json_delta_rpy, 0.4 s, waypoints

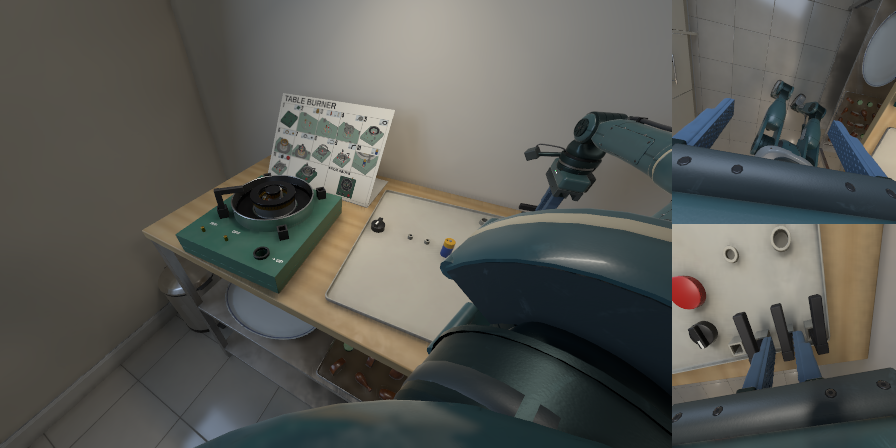R 135 -788 949, 1 0 -100, 41 -91 1, 22. L 309 251 1210, 0 0 -100, 34 -94 0, 110. Base. Head -41 40. Camera 93 -56 1334, 58 -50 -64, -65 -76 0

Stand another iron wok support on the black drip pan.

{"right": {"position": {"x": -0.1, "y": -0.2, "z": -20.5}, "rotation": {"roll": 0.0, "pitch": 0.1, "yaw": 0.1}}, "left": {"position": {"x": 0.2, "y": 0.0, "z": -0.1}}, "base": {"forward": 0.3, "left": 0.0, "turn_left": 0.0}}
